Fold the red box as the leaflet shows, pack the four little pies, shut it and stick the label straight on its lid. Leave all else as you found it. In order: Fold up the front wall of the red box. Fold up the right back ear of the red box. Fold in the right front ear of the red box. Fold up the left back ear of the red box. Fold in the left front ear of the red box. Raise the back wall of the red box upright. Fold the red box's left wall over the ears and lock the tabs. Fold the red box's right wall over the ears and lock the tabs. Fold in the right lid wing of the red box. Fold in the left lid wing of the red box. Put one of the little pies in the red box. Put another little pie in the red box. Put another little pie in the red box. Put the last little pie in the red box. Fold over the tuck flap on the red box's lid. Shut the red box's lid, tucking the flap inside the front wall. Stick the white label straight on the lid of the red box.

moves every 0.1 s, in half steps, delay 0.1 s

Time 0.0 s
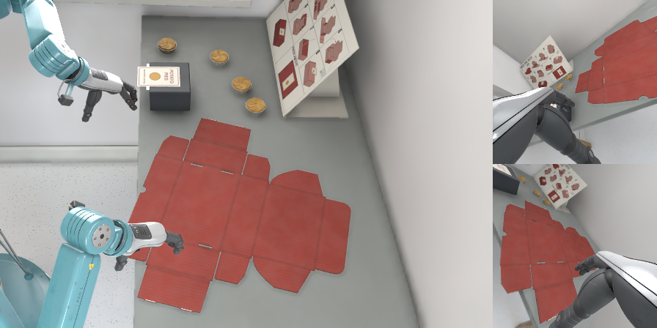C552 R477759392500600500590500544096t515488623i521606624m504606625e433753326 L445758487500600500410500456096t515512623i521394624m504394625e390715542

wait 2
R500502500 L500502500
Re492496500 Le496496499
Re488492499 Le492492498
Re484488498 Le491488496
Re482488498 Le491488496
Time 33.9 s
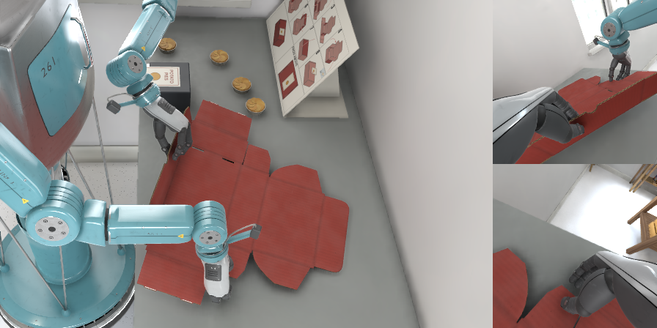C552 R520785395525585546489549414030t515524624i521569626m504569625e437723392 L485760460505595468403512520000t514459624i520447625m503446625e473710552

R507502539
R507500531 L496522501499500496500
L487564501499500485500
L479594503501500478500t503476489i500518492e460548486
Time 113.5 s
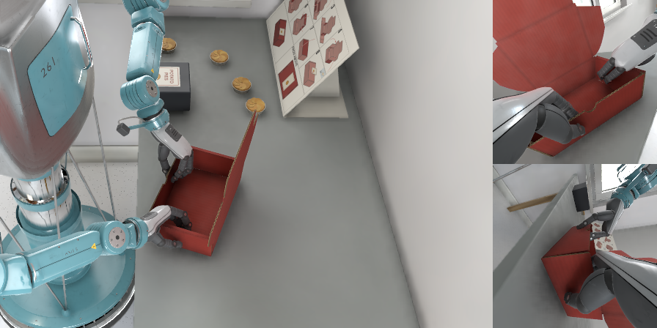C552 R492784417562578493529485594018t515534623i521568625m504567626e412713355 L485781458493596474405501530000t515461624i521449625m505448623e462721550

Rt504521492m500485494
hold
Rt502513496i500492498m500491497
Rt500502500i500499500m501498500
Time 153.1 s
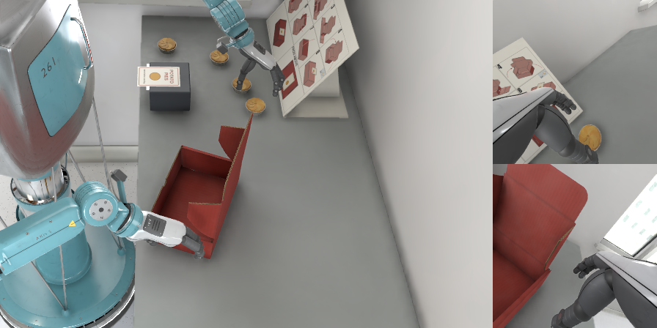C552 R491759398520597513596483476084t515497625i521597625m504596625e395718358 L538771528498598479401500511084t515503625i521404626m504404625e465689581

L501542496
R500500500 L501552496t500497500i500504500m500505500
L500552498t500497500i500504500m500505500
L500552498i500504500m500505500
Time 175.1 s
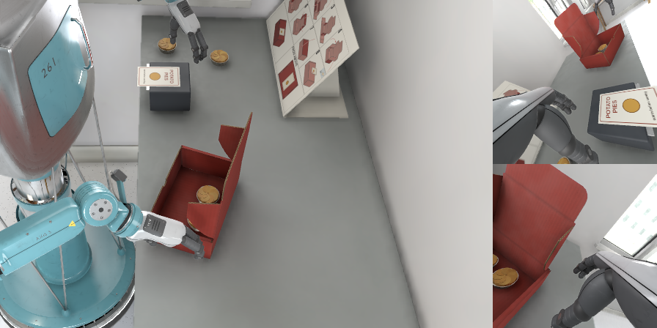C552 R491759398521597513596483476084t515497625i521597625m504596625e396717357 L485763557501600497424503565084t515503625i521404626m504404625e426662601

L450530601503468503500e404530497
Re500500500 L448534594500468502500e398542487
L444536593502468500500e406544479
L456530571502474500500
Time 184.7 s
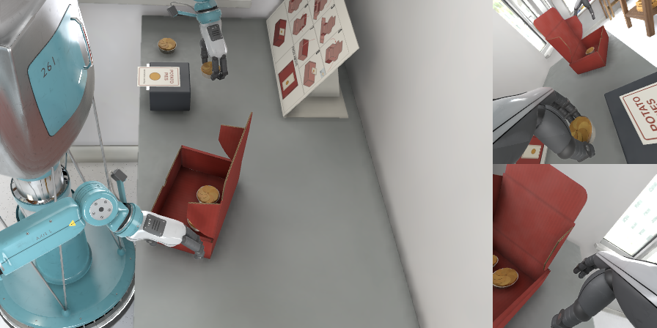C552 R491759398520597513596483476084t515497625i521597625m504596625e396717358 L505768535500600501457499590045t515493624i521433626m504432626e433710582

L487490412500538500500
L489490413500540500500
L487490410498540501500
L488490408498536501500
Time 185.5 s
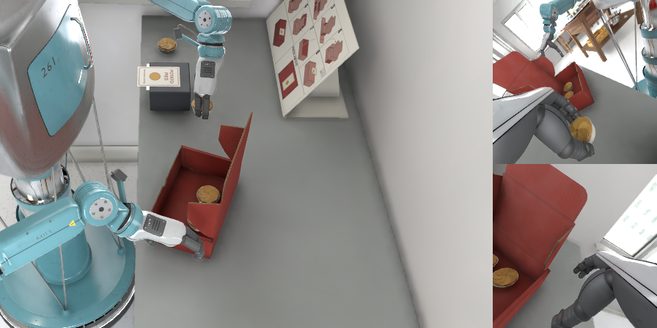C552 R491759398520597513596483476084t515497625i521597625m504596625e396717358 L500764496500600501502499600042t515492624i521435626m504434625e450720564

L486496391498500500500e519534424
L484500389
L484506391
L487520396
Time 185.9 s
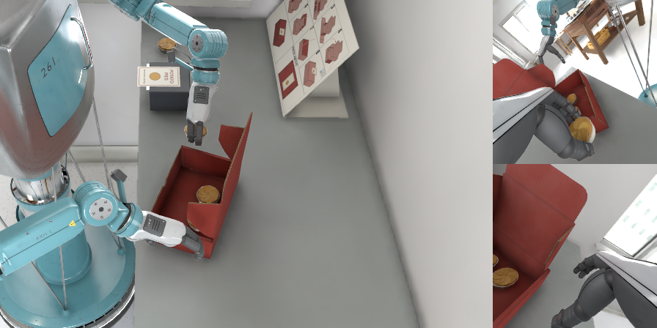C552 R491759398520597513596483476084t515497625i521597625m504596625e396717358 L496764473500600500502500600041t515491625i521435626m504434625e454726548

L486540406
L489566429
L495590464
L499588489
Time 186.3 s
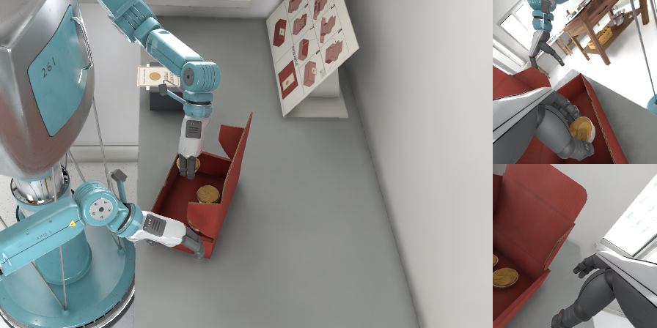C552 R491759398520597513596483476084t515497625i521597625m504596625e396717358 L494774455499600500502500600041t515491625i521436626m504435625e454729535

L498560500
L500534502
L500524502t500495500i500503499
L500518502t500496500
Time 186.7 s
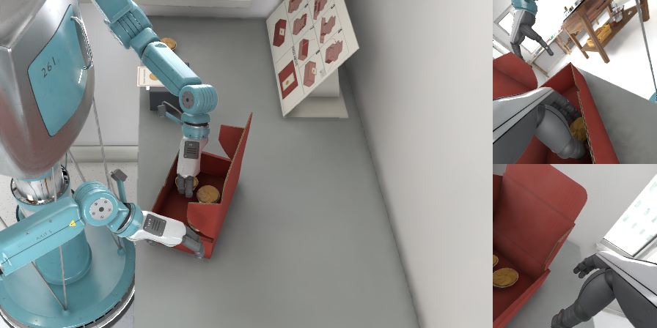C552 R491759398521597513596483476084t515497625i521597625m504596625e396717358 L493786455500600500502500600040t515491625i521436626m504435625e452730534

hold
hold
hold
Lt500498500i500501500m500501500
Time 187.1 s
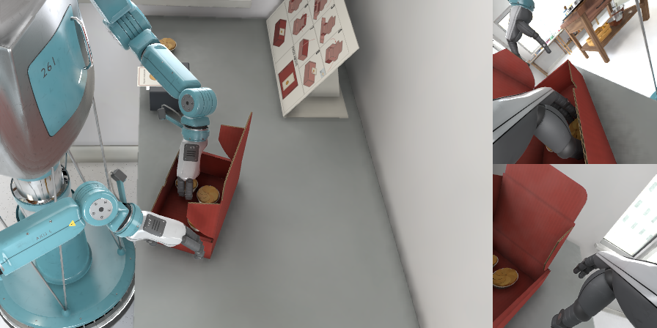C552 R491759398521597513596483476084t515497625i521597625m504596625e396717357 L493787455500600500502500600040t515491625i521436625m504435625e452730534

Lt500499500i500501500m500501500
Lt500501500i500499500m500499500
Lt500502500i500498500m500498500
Lt500503500i500497500m500497500
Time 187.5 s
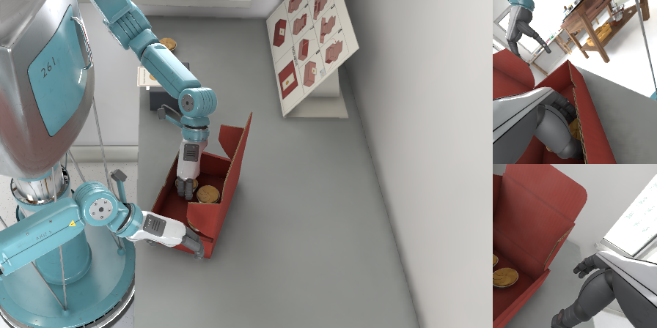C552 R491759398520597513596483476084t515497625i521597625m504596625e396717357 L493787455500600500502500600042t515492625i521435625m504434625e452730534

Lt500503500i500497500m500497500
Lt500507500i500488500m500487500
Lt500510500i500479500m500484501
Lt500513500i500476500m500480501
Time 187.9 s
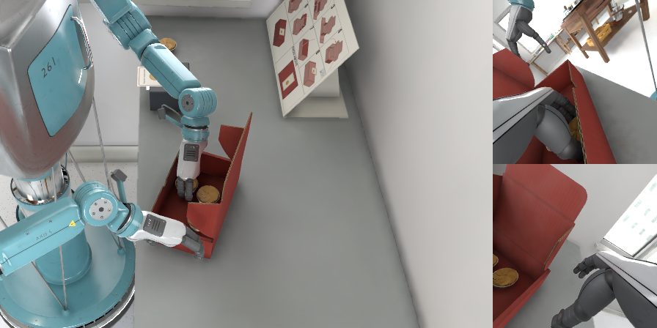C552 R491759398521597513596483476084t515497625i521597625m504596625e396717357 L493787455500600500502500600056t515497625i521426626m504425625e452730534

Lt500511499i500482500m500482500
Lt500505499
Lt500499500
Lt500496500
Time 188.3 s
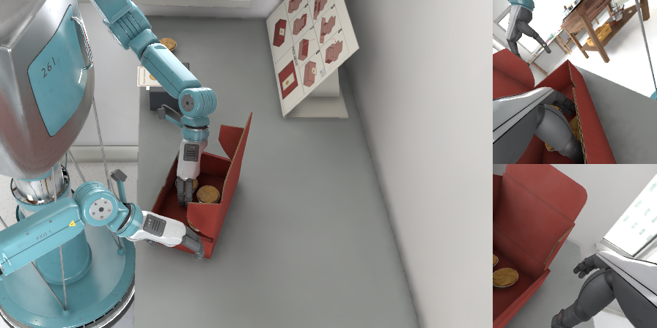C552 R491759398521597513596483476084t515497625i521597625m504596625e396717357 L493787455500600500502500600089t515509624i521404626m504405626e452730534

Lt500496501
L500498500t500496500
hold
L500474500
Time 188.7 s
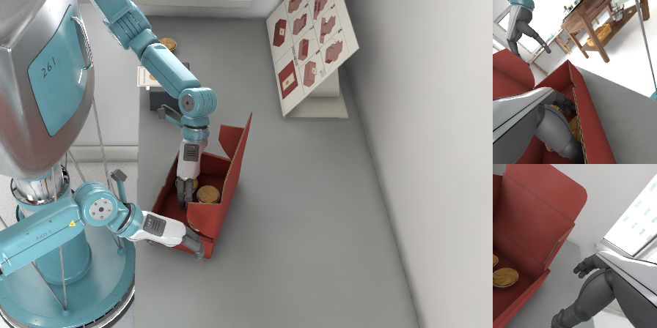C552 R491759398521597513596483476084t515497625i521597625m504596625e396717357 L493787455500600500502500600084t515504625i521404626m504404626e452730534

L502432500
L501402511500498500500
L498396526502492500500e505492530
L494406548502484500500e494494542
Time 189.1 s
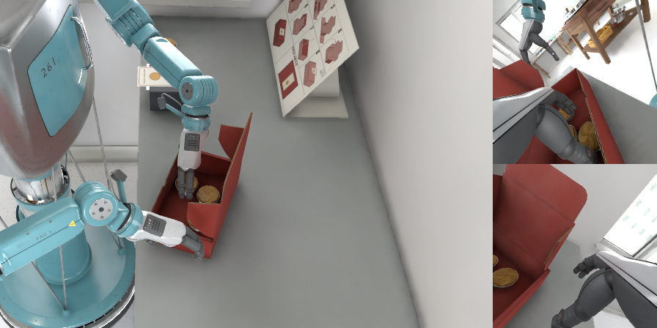C552 R491759398521597513596483476084t515497625i521597625m504596625e396717357 L494772457500600500501500600084t515503624i521404626m504404626e454729538

L495422571500478500500e483494560
L495436587500474502500e474490574
L493448597500474502500e466484580
L493456603500474500500e461480583
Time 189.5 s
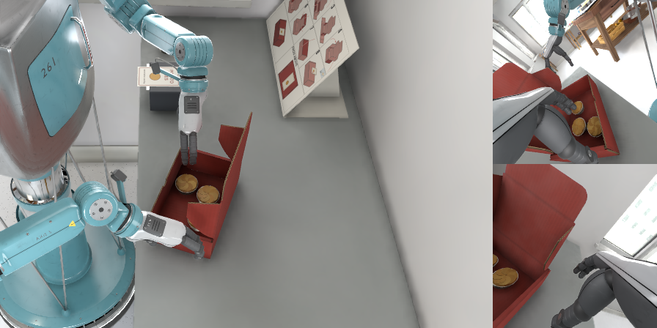C552 R491759398521597513596483476084t515497625i521597625m504596625e396717357 L492756472500600500485500599084t515503624i521404626m504404626e448727553

L493464605502474500500
L493466605502474500500
L493468605502474500500
L492474607500474500500
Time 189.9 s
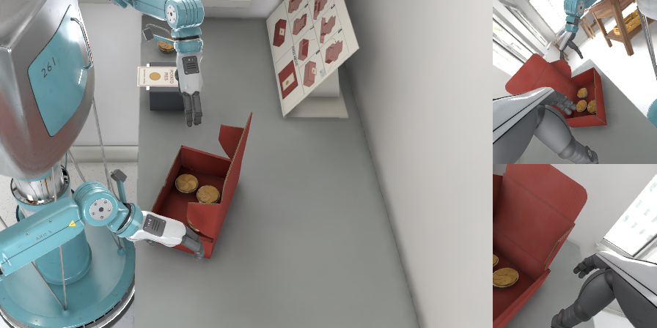C552 R491759398521597513596483476084t515497625i521597625m504596625e396717357 L491749494500600500466500594084t515503624i521404626m504404626e439720571

L490478607500474500500e431450572
L490482609502474500500e424450559
L488486608502474500500e418454548
L487494610500472500500e412460532
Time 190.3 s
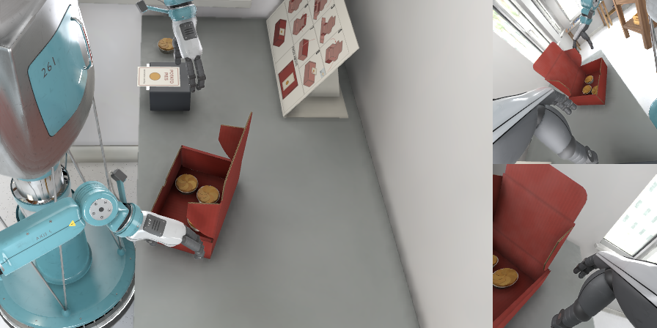C552 R491759398521597513596483476084t515497625i521597625m504596625e396717357 L489744516500600500449500586084t515503624i521404626m504404626e423709584

L485502610500472500500e408472514
L481510609502472500500e410482498
L479520608502474500500e415488487
L476532605502474500500
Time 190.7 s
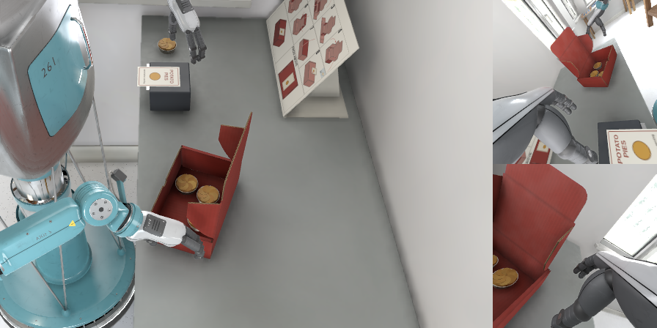C552 R491759398521597513596483476084t515497625i521597625m504596625e396717357 L486745539500600500433500574084t515503624i521404626m504404626e404705585

L475542603502472500500
L472550598502472500500
L471554592502474500500
L470558589502474500500
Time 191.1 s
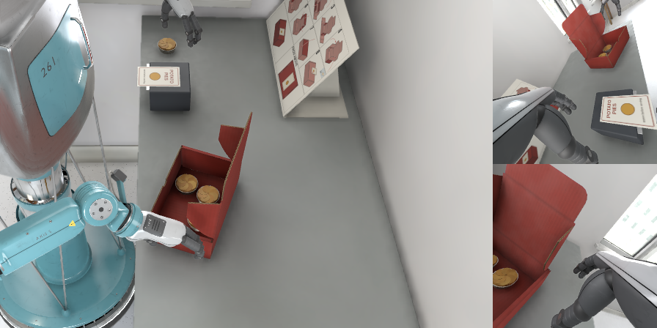C552 R491759398521597513596483476084t515497625i521597625m504596625e396717358 L480754560500600500420500560084t515503624i521404626m504404626e391704580

L470562587500472500500
L470562587502472500500
L468562587502474500500
L475550568502480500500
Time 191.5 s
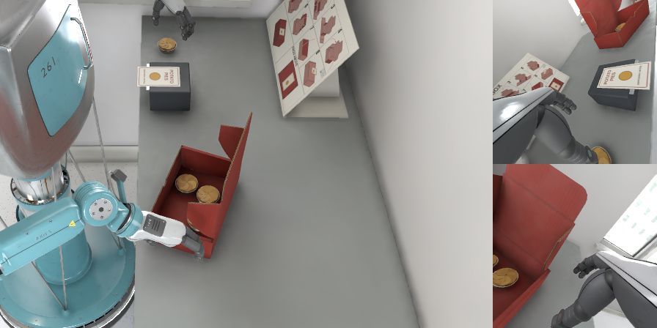C552 R491759398521597513596483476084t515497625i521597625m504596625e396717358 L475765576500600500411500545084t515503624i521404626m504404626e386705576

L487526534
hold
hold
hold
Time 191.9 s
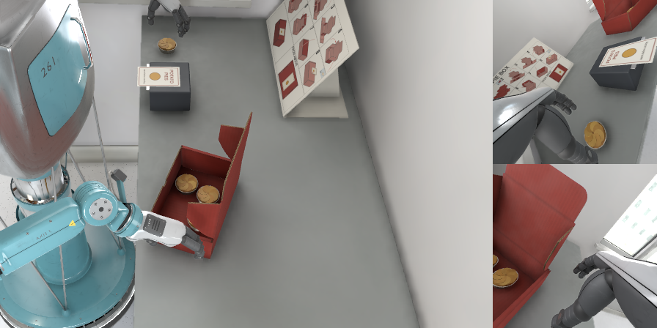C552 R491759398520597513596483476084t515497625i521597625m504596625e396717358 L472771585499600500407499537084t515503624i521404626m504404626e385707574

hold
hold
hold
L502500499
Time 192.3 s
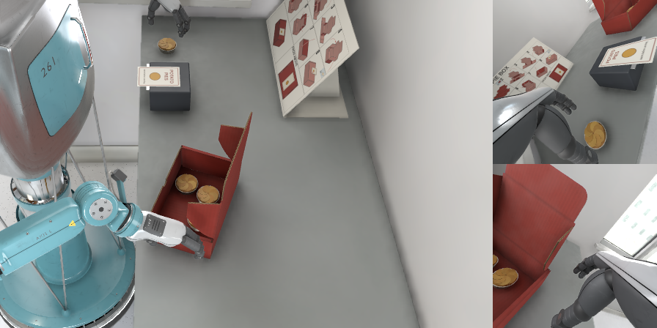C552 R491759398521597513596483476084t515497625i521597625m504596625e396717358 L472771585499600500407499537084t515503624i521404626m504404626e385707574

hold
hold
hold
L499520498t500494500i500503499m500505499
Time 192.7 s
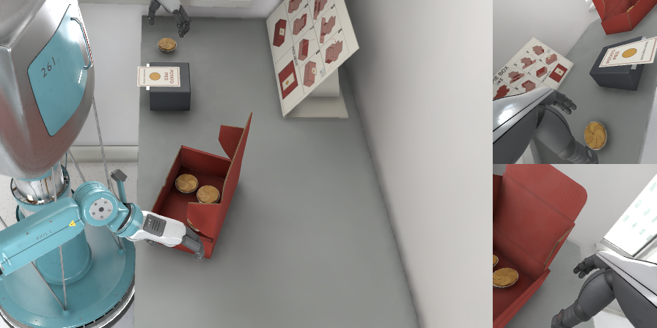C552 R491759398521597513596483476084t515497625i521597625m504596625e396717358 L472772585499600500407499537084t515503624i521404626m504404626e386707574

L497542497
L499552498500498500500t500494500i500504500m500505500
L499552498t500494500i500506500m500505500
L498552500t500495500i500506500m500505500
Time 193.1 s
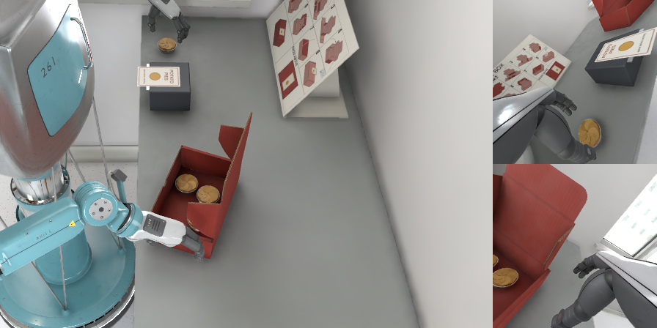C552 R491759398520597513596483476084t515497625i521597625m504596625e396717358 L472780585499600500407499537072t515496624i521408625m504410625e388710572

L500548502t500495500i500505500m500505500
L500530500t500495500i500506500m500505500
Lt500495500i500506500m500505500
Lt500495500i500505500m500505500
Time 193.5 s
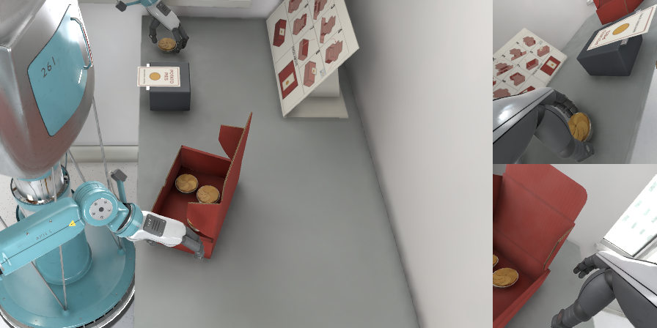C552 R491759398520597513596483476084t515497625i521597625m504596625e396717358 L471788584499600500407499536059t515490624i521416625m504416625e390713570

Lt500496500i500505500m500505500
Lt500496500i500505500m500505500
Lt500501500i500505500m500499500
Lt500499500i500501500m499500500
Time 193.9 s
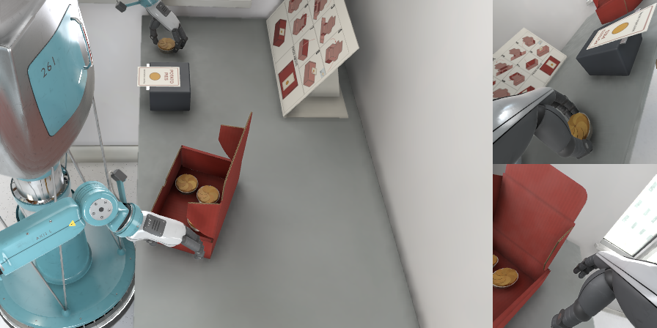C552 R491759398520597513596483476084t515497625i521597625m504596625e396717358 L471788584499600500407499536051t515487624i521422625m504421625e390713570

Lt500494500i500502500m500501500
Li500501500
Li500503500m500502500
Lt500495500m500503500
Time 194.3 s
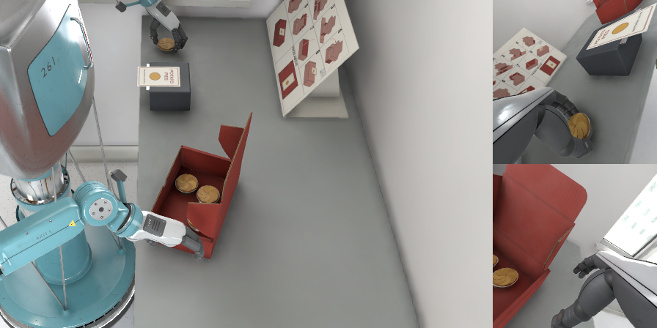C552 R491759398520597513596483476084t515497625i521597625m504596625e396717358 L471788584499600500407499536050t515486625i521422625m504420625e390713570

Li500504500
Lt500495499
hold
hold
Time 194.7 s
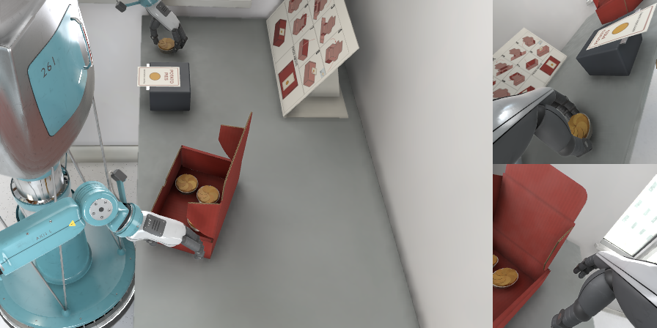C552 R491759398521597513596483476084t515497625i521597625m504596625e396717358 L471788584499600500407499536048t515485624i521423626m504422625e390713570

L503458497500502500500
L507416487500504500500
L521406466500510500500t501495500i500504499m500503499
L535422441500516500500
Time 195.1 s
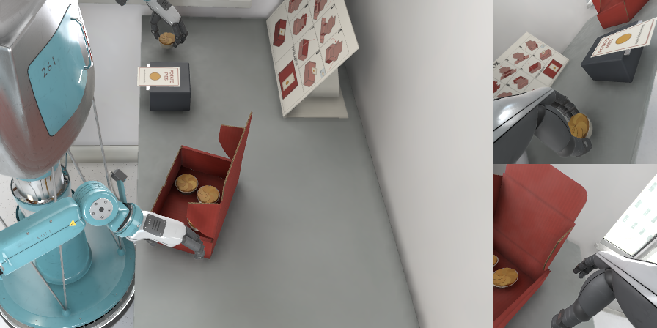C552 R491759398521597513596483476084t515497625i521597625m504596625e396717358 L472777583499600501408499538047t515484624i521423626m504422625e387708574

L545440425498520500500
L548454415498522500500e535510515
L545464408500522500500
L540470403500520500500
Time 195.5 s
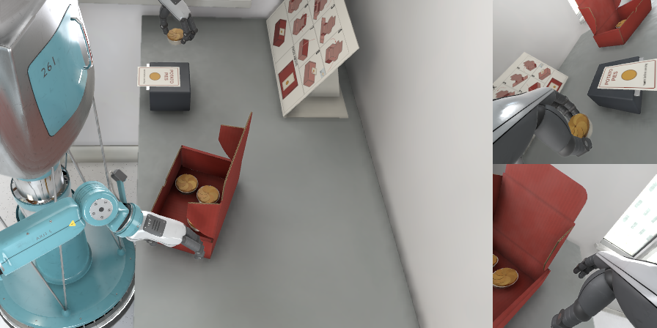C552 R491759398520597513596483476084t515497625i521597625m504596625e396718357 L482765567500600500414499551045t516484624i521424625m504423625e393709577

L534478397498520500500
L526484395498520500500
L518488393498522500500
L514490392500522500500e548528487
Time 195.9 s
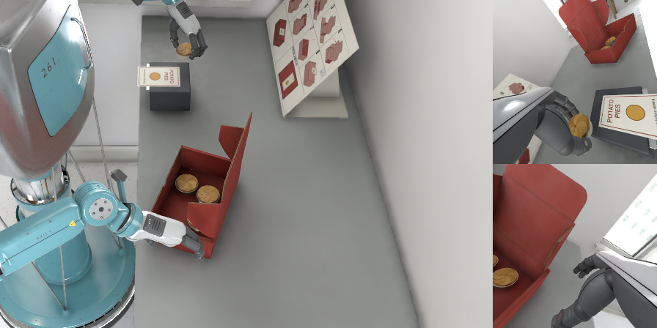C552 R491759398520597513596483476084t515497625i521597625m504596625e396718357 L487761548499600501421499562045t516484624i521425625m504423625e400712578

L508492391500520500500e548534479
L506494390498520500500t500495499i500503500m500502500e550536473
L505496390498520500500e553536468
L502496391498522500500e555536460
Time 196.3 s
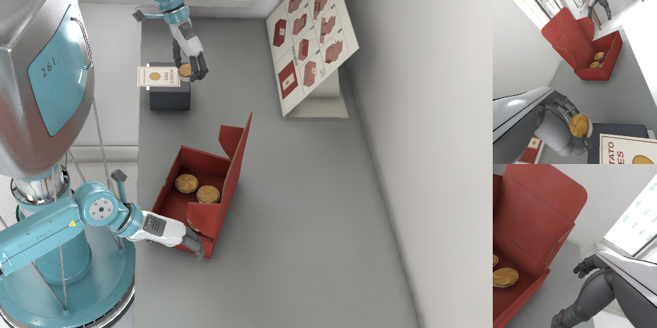C552 R491759398520597513596483476084t515497625i521597625m504596625e396717358 L490759522500600501433499574044t516483624i521425625m504424625e414720572

L500498391498522500500e555538454
L498500390498520500500e553538445
L498500390500520500500e552536439
L496500390500520500500e550530432
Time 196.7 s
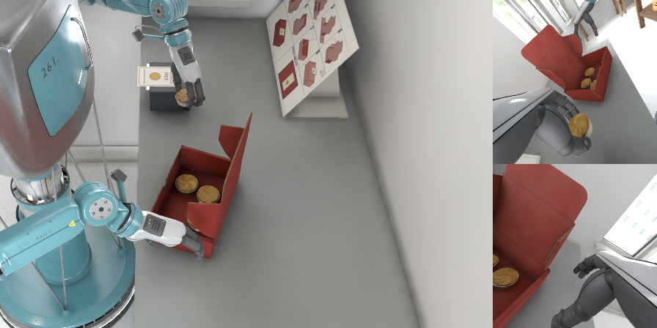C552 R491759398520597513596483476084t515497625i521597625m504596625e396718357 L490759499500600501445499583043t516482624i521425625m504424625e425728561

L496502390498520501500e548526430
L496504392498520501500e545524427
L496504392498522500500e544520422
L496506392500522500500
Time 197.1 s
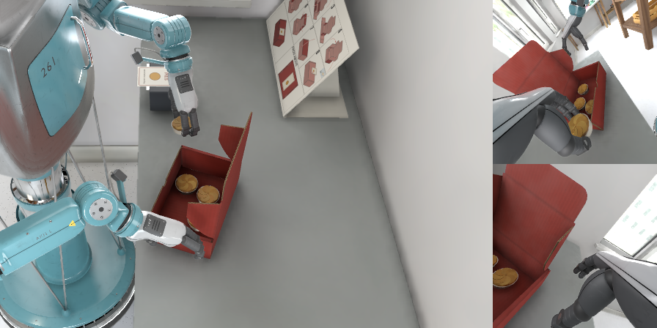C552 R491759398520597513596483476084t515497625i521597625m504596625e396718358 L489759476499600501458499591043t516482624i521425625m504424625e435733546

L496508390500520500500
L496510390498520500500e556494440
L496516392498520500500e573482456
L497524396498520500500e576476459
